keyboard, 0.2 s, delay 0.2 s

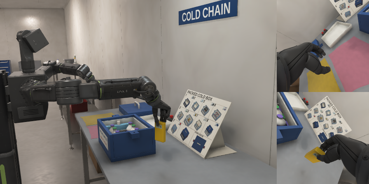R 81 345 1100, 0 100 0, 70 0 71, 13, tips 13 26 105, 20 51 105, 6 51 106, -9 36 47, -18 35 43. L -275 340 1730, 0 100 0, -94 0 -35, 39, tips 12 -14 105, 20 -65 105, 5 -66 105, -8 -34 55, -18 -33 50. Base. Camera 563, -1 18 98, 100 4 0

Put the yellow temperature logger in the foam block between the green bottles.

R> a19 r2 w28 e3 x13 L> x1
